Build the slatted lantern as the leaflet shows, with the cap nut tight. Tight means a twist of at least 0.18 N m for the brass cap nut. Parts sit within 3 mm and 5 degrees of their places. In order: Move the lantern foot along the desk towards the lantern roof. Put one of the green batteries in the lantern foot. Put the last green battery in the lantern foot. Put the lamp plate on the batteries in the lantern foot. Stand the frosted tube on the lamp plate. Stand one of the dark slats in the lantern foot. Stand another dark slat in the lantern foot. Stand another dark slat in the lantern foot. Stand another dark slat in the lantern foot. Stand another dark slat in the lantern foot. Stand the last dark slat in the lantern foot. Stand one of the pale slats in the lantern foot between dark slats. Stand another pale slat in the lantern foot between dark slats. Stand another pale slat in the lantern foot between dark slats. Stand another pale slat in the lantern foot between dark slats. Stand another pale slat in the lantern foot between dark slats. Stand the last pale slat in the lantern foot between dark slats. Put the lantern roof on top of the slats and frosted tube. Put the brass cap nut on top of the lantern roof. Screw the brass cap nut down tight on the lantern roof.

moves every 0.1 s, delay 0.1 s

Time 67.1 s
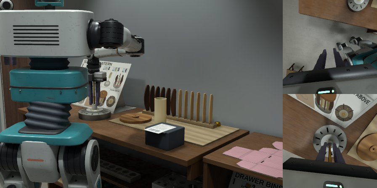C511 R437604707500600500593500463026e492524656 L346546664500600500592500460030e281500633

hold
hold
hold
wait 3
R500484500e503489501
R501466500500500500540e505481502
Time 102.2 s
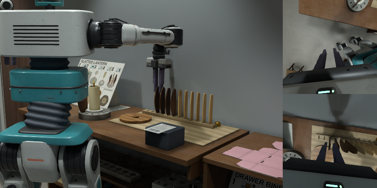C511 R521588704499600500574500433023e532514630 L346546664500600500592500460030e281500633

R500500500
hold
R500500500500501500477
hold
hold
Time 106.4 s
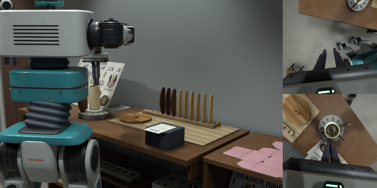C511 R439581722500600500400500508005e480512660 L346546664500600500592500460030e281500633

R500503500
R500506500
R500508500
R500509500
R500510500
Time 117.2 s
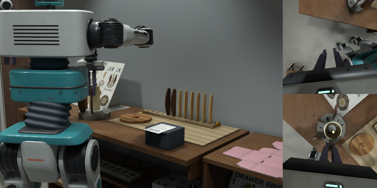C511 R436587691500600500600500493012e501514654 L346546664500600500592500460030e281500633

R500470500
R502472500
R513477500499501500500
R526484500500503500500
R541491501500506500500
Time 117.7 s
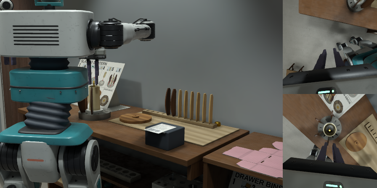C511 R440573691500600500600500492022e504506653 L346546664500600500592500460030e281500633

R554496501499509500500
R561499501499511500500e540499472
R563502501500513500500e537498470
R563503501500515500500
R563503501500515499500
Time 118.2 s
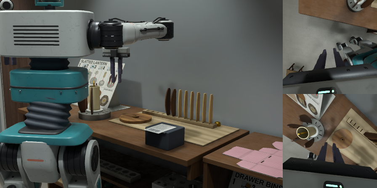C511 R471572691499600500596501472022e523505640 L346546664500600500592500460030e281500633

R563503501500516499500
R563504501499516499500
R563504501499515500500e517501476
R563505501500514500500e514499478
R562505501500513499500
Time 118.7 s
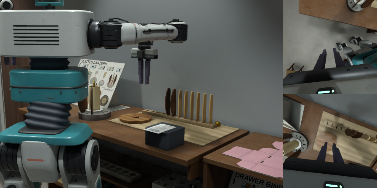C511 R506574692499600500584501445022e536507624 L346546664500600500592500460030e281500633

R559506501500511499500
R550507501500508499500
R539509501501505499500
R523515501
R509522500500501499500
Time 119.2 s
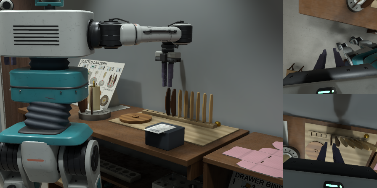C511 R533578692499600500574501433022e540509617 L346546664500600500592500460030e281500633

R502525501
R500525501
R500516500e500501499
hold
hold
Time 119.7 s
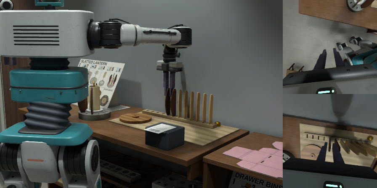C511 R535589692500600500574500432022e540512618 L346546664500600500592500460030e281500633

hold
R500500500500500500478
hold
hold
hold
hold
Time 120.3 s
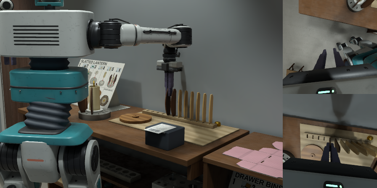C511 R534589692500600500574500432005e540512618 L346546664500600500592500460030e281500633

hold
R500488500
R497476501500499500500
R486475503500494500500
R473481507500487500500
R460488511500473500500
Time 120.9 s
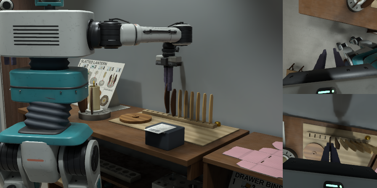C511 R532581693500600500576500435005e540510618 L346546664500600500592500460030e281500633

R451493513499459500500
R450497513499452500500e486498523
R453499512500451501500e485498522
R456500511500451501500e485499520
R458500510500450500500e484500520
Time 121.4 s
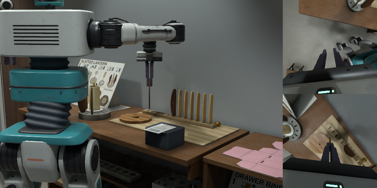C511 R507577699500600500600500504005e533509629 L346546664500600500592500460030e281500633

R460500510501450500500e483500520
R460500511501450501500e482501520
R460500511500450501500e479500521
R458501511500450500500e476500521
R456501511501450500500e474501521
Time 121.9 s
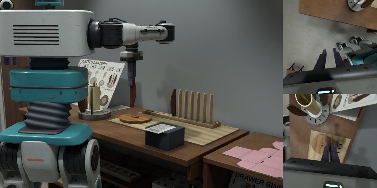C511 R485578705500600500554501584005e523509640 L346546664500600500592500460030e281500633

R454501511501451500500e471501522
R452502513501454500500e466501522
R452504513500459500500e463501521
R461507510500472501500
R473507507501486501500
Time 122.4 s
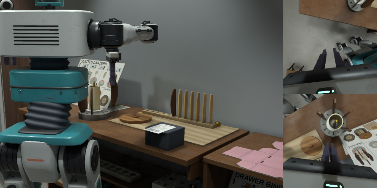C511 R459579712500600499468501595005e505509653 L346546664500600500592500460030e281500633

R487505503501495500500
hold
R500500500
hold
hold
R500501500
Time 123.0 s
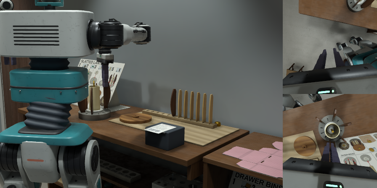C511 R452581714500600500456500590005e499510655 L346546664500600500592500460030e281500633

R500503501
R500506501
R500508500
R500510499500499500500
R500510500
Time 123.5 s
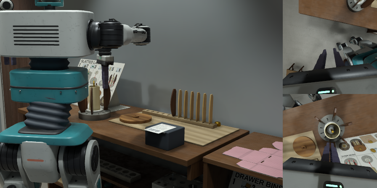C511 R451584714500600500456500590005e498512655 L346546664500600500592500460030e281500633

R501510500
R500509500
hold
R500502500
hold
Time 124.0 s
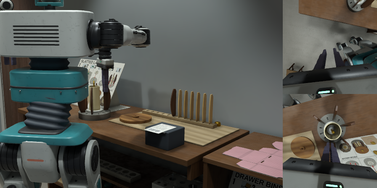C511 R452588714500600500456500590005e498514655 L346546664500600500592500460030e281500633

hold
R500500500500500500510
R500500500500500500507
hold
hold
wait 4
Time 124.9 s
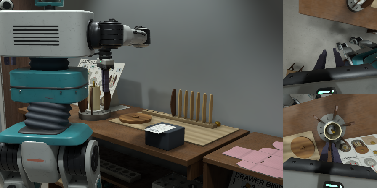C511 R452588714500600500456500590012e498514655 L346546664500600500592500460030e281500633

hold
R500488500500500500510
R500475500
R500470500
R503472499500501500500
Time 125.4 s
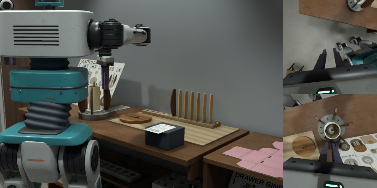C511 R452583714500600500456500590022e499512655 L346546664500600500592500460030e281500633

R512478496500505500500e512487495
R524484493500510500500e521489491 Le499496498
R539490489500523500500e532494484
R551495485499536500500e538498479
R553498484499544500500e539498474
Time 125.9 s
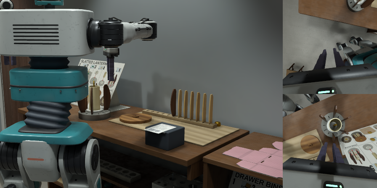C511 R462572711500600501474499597022e508506651 L346546664500600500592500460030e281499632

R550502484499548500500e535500473
R547503485499549500500e529502476
R545502487500549500500e526501476
R543503487500549500500e522501478
R542504486499549500500e520501477
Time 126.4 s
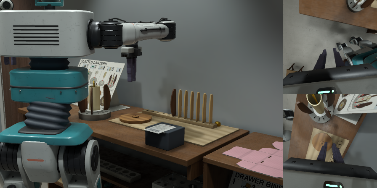C511 R489572702500600501559500581022e527506636 L346546664500600500592500460030e281499632

R543502487499549500500
R543502487499549500500
R545503486499549500500
R548504486500549499500
R551505485500548499500e514501474
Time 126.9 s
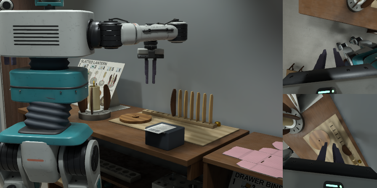C511 R513574695499600500600501500022e537507623 L346546664500600500592500460030e281499632

R552506484500544500500e512500476
R546507486500533500500e509501481
R536509489500522500500e506503487
R522515493499511499500e503504493
R509522497e500506499
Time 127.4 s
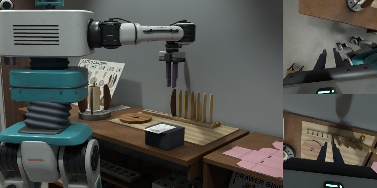C511 R538577687499600500575501434022e543508612 L346546664500600500592500460030e281499632

R503526500e499507502
R500525501
R500515500
hold
R500500500
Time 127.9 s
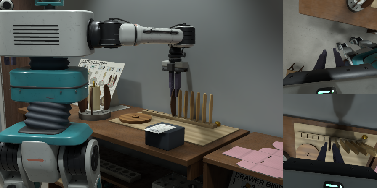C511 R541589686500600499574499432022e542512612 L346546664500600500592500460030e281499632

hold
R500500500501500500478
hold
hold
hold
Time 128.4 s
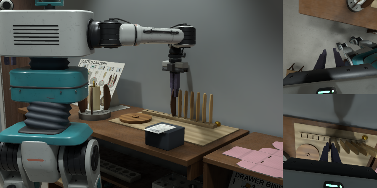C511 R541589686500600500574500432005e543512611 L346546664500600500592500460030e281499632

hold
hold
R499488500
R497477500
R488476502500499500500
R475481504500496501500
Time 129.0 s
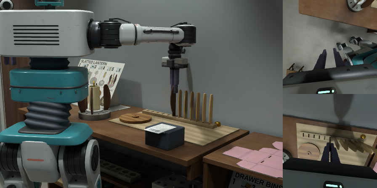C511 R540583686501600501574500432005e543510611 L346546664500600500592500460030e281499632

R459488505499487500500
R446492507499477500500e494496517
R440496508500468500500e489497521
R439499508500463501500e487498524
R438500508500459501500e484499528
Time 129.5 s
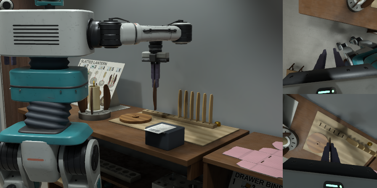C511 R514578690501600500594499467005e540508618 L346546664500600500592500460030e281499632

R438500508500456501500e482498528
R438500508500456501500
R438501508500457500500
R438501508501458500500
R439501507501461501500
